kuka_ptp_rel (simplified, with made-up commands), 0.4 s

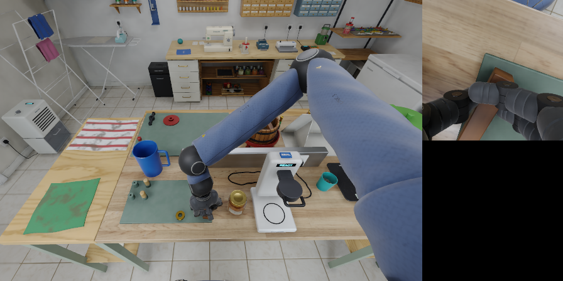R joints 90 9 -121 127 -69 -22 99, 457 20 35, 8 -4 -100, -28 96 -6, 1, tips 0 -24 176, 15 -14 156, -15 14 178. Torso joints 901. Base. Head 0 46. Camera 138 -3 807, 69 0 -72, 0 -100 0

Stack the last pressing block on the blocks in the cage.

PTP_REL {A1 5.80, A2 2.27, A3 4.50, A4 3.62, A5 -2.72, A6 6.95, A7 4.25}
GRIP(0.2)
